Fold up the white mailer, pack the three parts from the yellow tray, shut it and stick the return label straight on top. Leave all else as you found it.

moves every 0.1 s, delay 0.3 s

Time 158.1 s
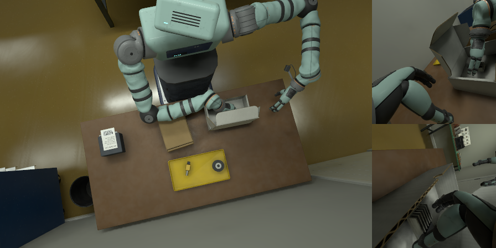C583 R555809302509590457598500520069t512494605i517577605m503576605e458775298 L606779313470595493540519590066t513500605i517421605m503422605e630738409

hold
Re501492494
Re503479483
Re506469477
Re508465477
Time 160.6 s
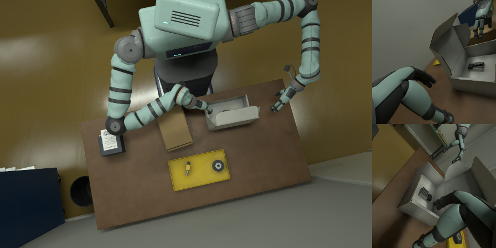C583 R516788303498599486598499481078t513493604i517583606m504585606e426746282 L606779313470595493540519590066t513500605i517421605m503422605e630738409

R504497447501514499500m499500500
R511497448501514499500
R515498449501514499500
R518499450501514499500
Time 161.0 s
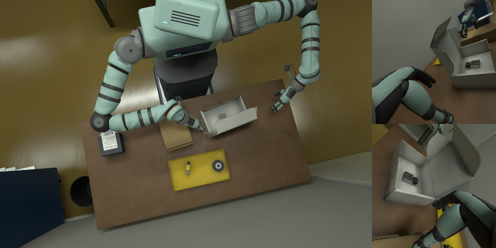C583 R509787282498600491592499461078t513493604i517582606m504585605e415741285 L606779313470595493540519590066t513500605i517421605m503422605e630738409

R521500452501515498500
R527501455501515498500
R531503460500515498500
R534506469500515499500
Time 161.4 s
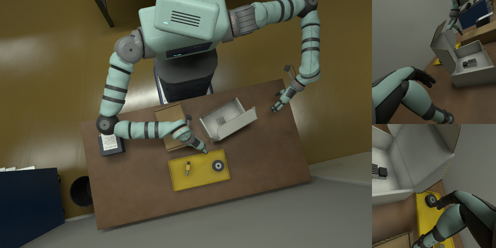C583 R516787259497600494581499442078t513493604i517582606m503585605e424740282 L606779313470595493540519590066t513500605i517421605m503422605e630738409

R535509478501516499500
R534513487501517498500
R532514494500515498500
R522511499500510499500
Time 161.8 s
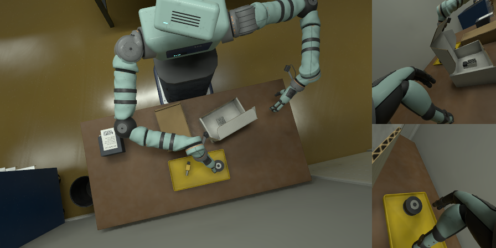C583 R529788241498600498566500425078t513493604i517582606m503585605e442742279 L606779313470595493540519590066t513500605i517421605m503422605e630738409

R511509502498506500500
R504506502
R501505501
hold
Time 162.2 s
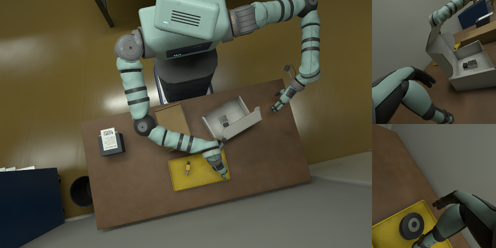C583 R542793237500600503549502413078t513493604i517582606m503585605e459744281 L606779313470595493540519590066t513500605i517421605m503422605e630738409

hold
R500501502e501499499
R500499502
R499496502
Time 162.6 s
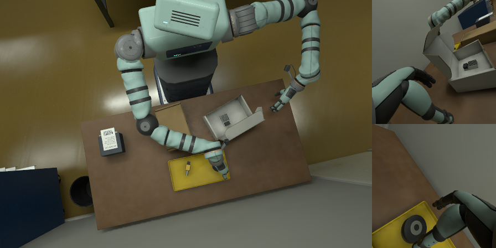C583 R543794237501600504547503412078t513493604i517582606m503585605e461744281 L606779313470595493540519590066t513500605i517421605m503422605e630738409

R499493502
R500490502
R499488501
R497487500
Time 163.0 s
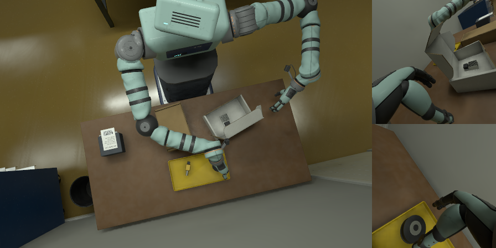C583 R543793237501600502546502411078t513493604i517582606m503585605e461743281 L606779313470595493540519590066t513500605i517421605m503422605e630738409

R495487498500500500500
R495489498
R496491499
R497494500
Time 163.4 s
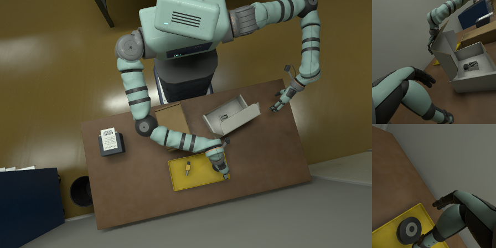C583 R543788237500600500547500411078t513493604i517582606m503585605e460741280 L606779313470595493540519590066t513500605i517421605m503422605e630738409

hold
hold
L488499521497506499500t500498500i500504500m500503500
L477501540494511498500t500492500i500510500m500508500
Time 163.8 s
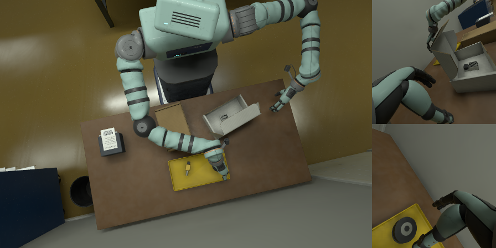C583 R541786236500600500546500411078t513493604i517582606m503585605e459740280 L606779313470595493540519590066t513500605i517421605m503422605e630738409

L476502540494513498500t500489500i500514500m500512500
L477504530494514498500t500489500i500513500m500512500
L468507514494514498500t500489500i500511500m500512500
L457509500495514498500t500490500i500505500m500511500
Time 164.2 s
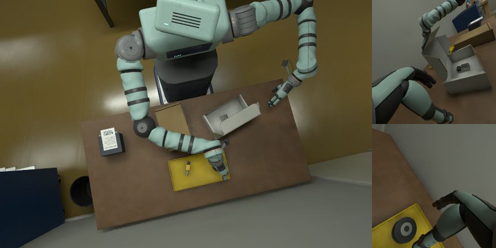C583 R541786235500600500546500411078t513493604i517582606m503585605e459740279 L602780321471595491547523585061t513498605i517425605m503424605e625742417

L458511491495514498500t500490500i500504500m500505500
L465514485494513497500t500501500i500501500m500501500
L474517481494513498500t501493498i500508499m500503499
L482519480494513498500t500498500i500501500m500502500
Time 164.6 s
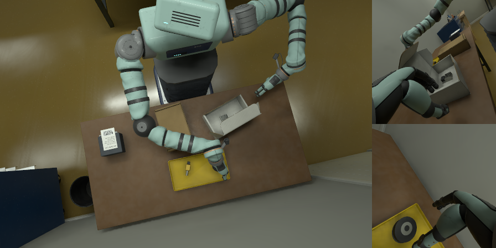C583 R541785236500600500546500411078t513493604i517582606m503585605e459740280 L588783328472595488565528571033t513485605i517439605m503439605e622748421

L490520485495511498500t500492498i500503499m500503499
L495520492496508498500t501482495i500509497m500506498
L498519498t500499500i500501500m500501500
R499498501 L499517501t501493499i500504500m500503500
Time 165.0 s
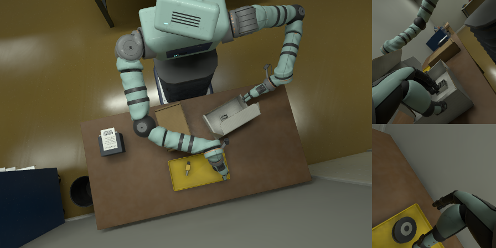C583 R541786236500600500546500411078t513493604i517582606m503585605e459740280 L576792320473595485578530554023t513479604i517444605m503443605e624756408

L499511501500500500500t501488496i500508498m500505499
L499504500t503474487i499518493m501511496
Lt503476488i499517493
L499499501i499518493m500509497
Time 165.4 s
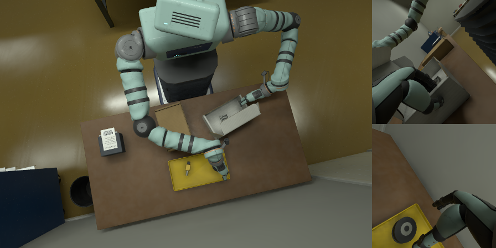C583 R541786236500600500546500411078t513493604i517582606m503585605e459740280 L575801318473595484583531547013t513472603i517447604m503446604e622763405

Li501518492
Lt503478489i502519492m500510496
hold
hold
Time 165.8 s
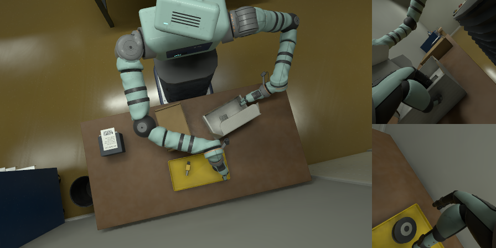C583 R541786236500600500546500411078t513493604i517582606m503585605e459740280 L575802318473595484583531547003t513465601i515450604m504449604e622763405

hold
hold
hold
L500499501500502500500
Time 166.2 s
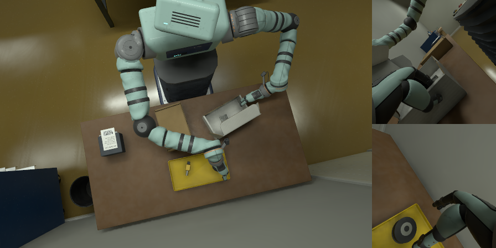C583 R541786236500600500546500411078t513493604i517582606m503585605e459740280 L575802318473595484583531547003t513465602i518450604m503450604e622763404

L502499501500505500500
L503499501500506500500
L503499501500506500500
L503499501500508500500
L504500500500510499500
